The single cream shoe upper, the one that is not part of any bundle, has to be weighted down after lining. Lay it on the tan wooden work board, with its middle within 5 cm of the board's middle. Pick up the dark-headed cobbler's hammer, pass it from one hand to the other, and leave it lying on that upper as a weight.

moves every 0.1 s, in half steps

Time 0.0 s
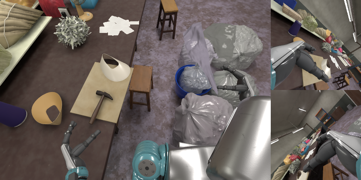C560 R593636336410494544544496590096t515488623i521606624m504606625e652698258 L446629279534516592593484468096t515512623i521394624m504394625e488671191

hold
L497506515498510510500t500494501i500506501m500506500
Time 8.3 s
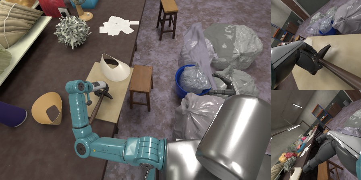C560 R593657342410497544544503590096t515488623i521606624m504606625e643718259 L439686349491599506429497430027t515474624i521428625m504434625e435672271

Lt503469488i499521494m500509497
hold
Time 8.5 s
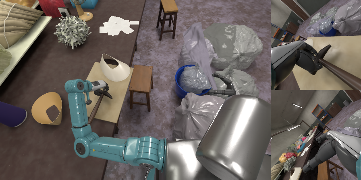C560 R593657342410497544544503590096t515488623i521606624m504606625e643718259 L439685349491599506429497429027t515473624i522428625m504434625e434671271

hold
hold
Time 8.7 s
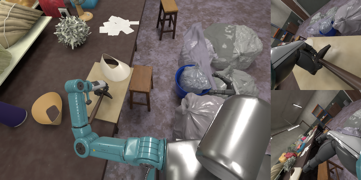C560 R593657342410497544544503590096t515488623i521606624m504606625e643718259 L439685349491599506429497429027t515473624i521428625m504434625e434671271

Rt500502501i500498501m500497500 L507494499499480498500
Rt500508501i500492501m500492500 L516490500499460498500
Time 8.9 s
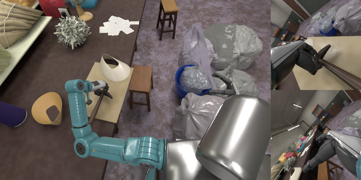C560 R593657342410497544544503590096t515488623i521605624m504606625e643718259 L440685349491599505433498426027t514473624i521428625m504434625e435672271

Rt500511501i500489501m500488500 L518488500499452498500
Rt500512500i500487500m500488500 L517488501500452500500
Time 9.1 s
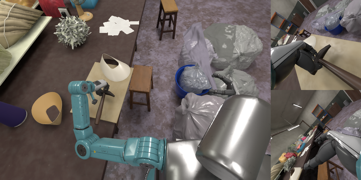C560 R593657342410497544544503590088t515495624i521597626m504599625e643718259 L442684349490599503447498415027t514473624i521428625m504434625e435674269

Rt500512500i500489500m500488500 L516488500500452500500
Rt500512500i500489500m500488500 L516488500499452498500
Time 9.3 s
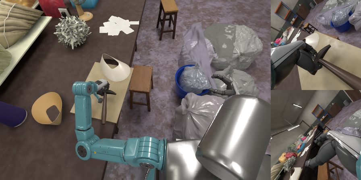C560 R593657342410497544544503590076t515501624i521592625m504593625e643718259 L443683349490599502458498409027t514473624i521428625m504434625e435675269

Rt500513500i500488500m500488500 L517490499500452497500
Rt500504500i500499500m500499500 L519494497502452499500
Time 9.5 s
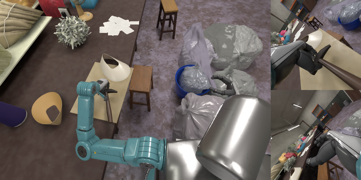C560 R593657342410497544544503590058t515510624i521583626m504584625e643718259 L445682349491600500479498402027t514473624i521428625m504434625e435675268

Rt500514499i500493499m500497499 L519496495500452500500
R497500500500498500500t500502500i500497500m500496500 L516496494499450498500
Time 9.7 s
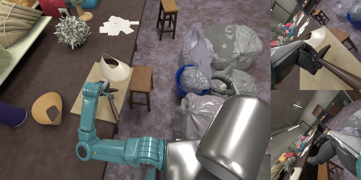C560 R593657342410497544544503590054t515514624i521582625m504584625e643718259 L447682348491600499497498400027t514473624i521428625m504434625e435675268

R474506503499492496500t500502500i500496500m500495500 L516498494499450498500
R448512507498486488500t500501500i500498500m500499500 L519500495500452497500
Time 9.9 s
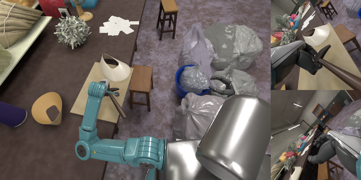C560 R591657342409498542542503591047t515517624i521578625m504579625e643717260 L448682348492600497515498401027t514473624i521428625m504434625e435674269

R435516510497484487500t501513498i500492499m500498499 L519502492500452497500
R432514510497482487500t500499500i500499500m500499500 L518500490499452498500
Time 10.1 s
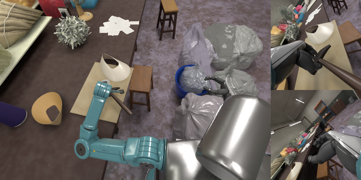C560 R584659343407503537537502593042t515520624i521576625m504579625e642717263 L451683347493600496532498405027t514473624i521428625m504434625e435672270

R432514510497482487500i500502500e512478545 L518502490499452498500
R432516510496482485500e520472549 L519504492500450500500
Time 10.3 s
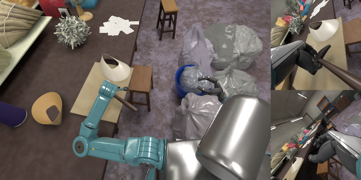C560 R577661343405507530531501595043t515519624i521576625m504578625e642715268 L452683346494600494548498412027t515473624i521428625m504434625e434669271

R435516510496482485500 L519504489502450499500
R434514511497482487500e500474550 L519504489500452497500
